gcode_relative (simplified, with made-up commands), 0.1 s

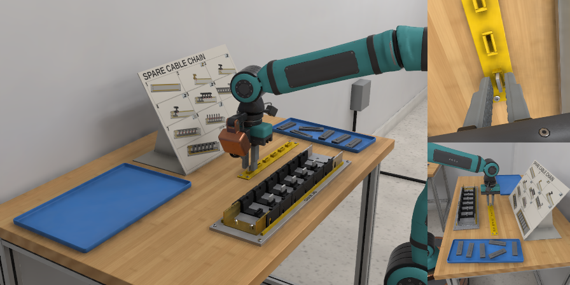R 468 189 877, 0 0 -100, -97 -25 0, 16. Camera -521 1189 1504, 70 -61 -37, -67 -75 -2

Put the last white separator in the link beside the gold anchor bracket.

G91 G1 X0.1 Y0.0 Z-0.4 A0.0 B0.0 C-0.3 S0.0
